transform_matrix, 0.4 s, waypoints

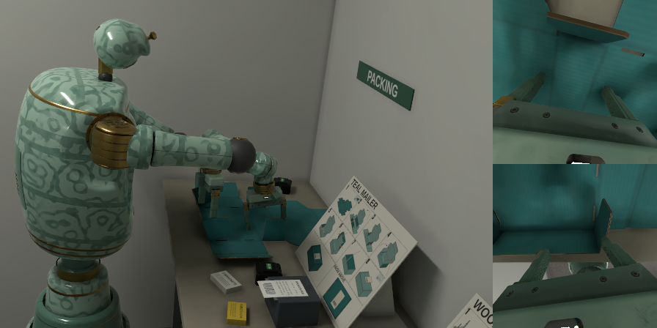R 393 43 98, -2 1 -100, 8 -100 -2, 96. L 600 46 24, 15 -2 -99, -98 11 -15, 109. Base. Camera -111 -1577 869, 34 88 -34, 94 -32 10
right matrix: 0.997 0.079 -0.020 0.393 0.079 -0.997 0.014 0.043 -0.019 -0.015 -1.000 0.098; gripper: 0.096
left matrix: -0.114 -0.982 0.153 0.600 -0.993 0.112 -0.019 0.046 0.001 -0.154 -0.988 0.024; gripper: 0.109
base: 0.000 0.000 0.000

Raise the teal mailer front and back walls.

right matrix: 0.968 0.250 -0.010 0.423 0.250 -0.968 0.015 0.036 -0.006 -0.017 -1.000 0.080
left matrix: -0.109 -0.980 0.168 0.599 -0.994 0.107 -0.020 0.047 0.002 -0.169 -0.986 0.016; gripper: 0.110
base: 0.000 0.000 0.001
